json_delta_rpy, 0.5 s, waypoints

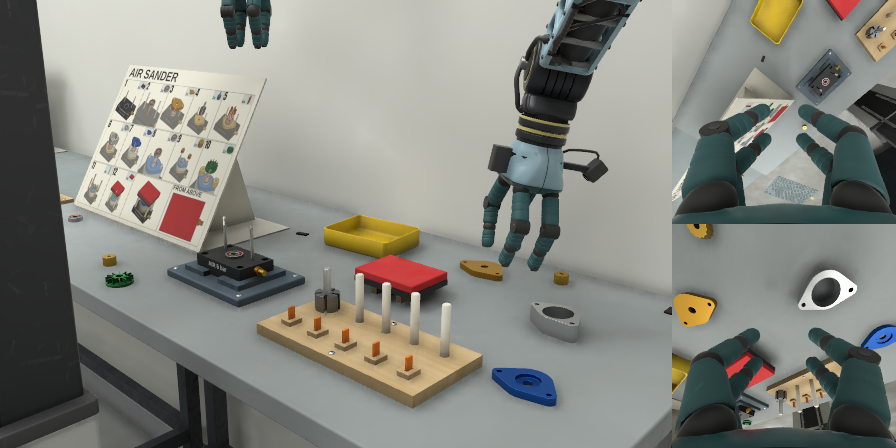R 433 -240 968, -14 12 -98, -62 -78 0, 50, tips 18 -33 131, 19 33 131, -19 33 131, -19 -33 131. L 372 190 1212, 0 0 -100, -76 -65 0, 28, tips 18 22 131, 19 -22 131, -19 -22 131, -19 22 131. Base. Camera -315 -682 1258, 68 68 -29, 71 -71 -1

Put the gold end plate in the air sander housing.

{"right": {"position": {"x": 19.2, "y": 24.0, "z": -8.0}, "rotation": {"roll": -3.0, "pitch": -3.7, "yaw": 52.5}, "grip": 0.44, "thumb": {"thumb_x": 0.0, "thumb_y": 0.2, "thumb_z": 0.0}, "middle": {"middle_x": 0.0, "middle_y": -0.3, "middle_z": 0.0}, "ring": {"ring_x": 0.0, "ring_y": 0.3, "ring_z": 0.0}}, "left": {"position": {"x": -0.1, "y": -0.2, "z": 0.1}, "thumb": {"thumb_x": 0.0, "thumb_y": -0.6, "thumb_z": -0.5}, "index": {"index_x": 0.0, "index_y": 0.4, "index_z": -0.6}, "middle": {"middle_x": 0.0, "middle_y": -0.2, "middle_z": -0.2}, "ring": {"ring_x": 0.0, "ring_y": 0.2, "ring_z": -0.2}}, "base": {"forward": -0.1, "left": -0.1, "turn_left": 0.0}}
